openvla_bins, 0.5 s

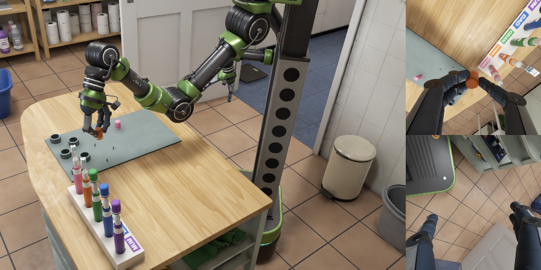R 72 -215 2070, -42 70 57, -90 -41 -16, 126, tips 0 -75 146, 12 74 147, -12 74 147. L -322 -15 1227, -4 77 64, -39 58 -72, 13, tips 0 16 144, 12 -14 146, -12 -14 146. Base. Camera 1806, 6 -80 -59

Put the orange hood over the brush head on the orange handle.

128 128 128 128 128 128 255 128 128 128 128 128 128 128 128 128 114 156 62 129 111 117 0 128 128 128 128 128 128 128 128 128 128 128 128
